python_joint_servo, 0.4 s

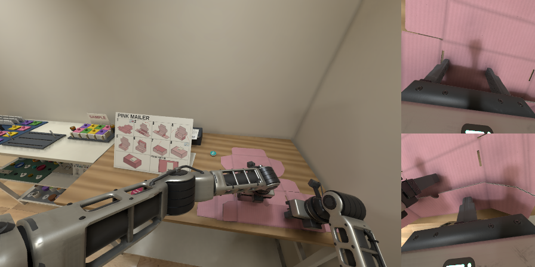R joints 7 12 2 103 24 -94 -2, 431 -243 36, 27 20 -94, 11 -98 -18, 0. L joints 57 -16 -84 43 42 -72 72, 488 -109 17, 28 3 -96, 12 -99 0, 85. Torso joints 483. Base. Camera 118 23 574, 80 20 -57, 24 -97 0
right.servo_j([0.115, 0.204, 0.042, 1.800, 0.412, -1.648, -0.040])
right.gripper.move(0.000)
left.servo_j([1.000, -0.288, -1.466, 0.747, 0.729, -1.260, 1.261])
left.gripper.move(0.085)
torso.move(0.483)
base.move(0.000, 0.000, 0.000)

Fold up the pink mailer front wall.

right.servo_j([0.127, 0.199, 0.032, 1.736, 0.402, -1.611, -0.050])
left.servo_j([0.982, -0.302, -1.466, 0.692, 0.745, -1.226, 1.226])
torso.move(0.481)
base.move(0.000, 0.000, 0.001)
